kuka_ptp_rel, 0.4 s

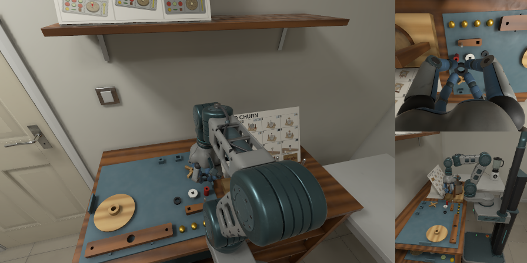R joints -5 3 -28 133 -2 74 -40, 420 25 182, 1 1 -100, 73 69 1, 27, tips 0 -24 157, 23 0 157, 0 22 157, -23 0 157. Torso joints 583. Base. Head -13 38. Camera 24 143 708, 77 -18 -62, -23 -97 0

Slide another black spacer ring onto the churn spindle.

PTP_REL {A1 12.52, A2 0.71, A3 -1.34, A4 -9.27, A5 -1.43, A6 10.64, A7 -11.79}
GRIP(12.1)
SET_middle({middle_x 1.0, middle_y 0.1, middle_z -0.3})
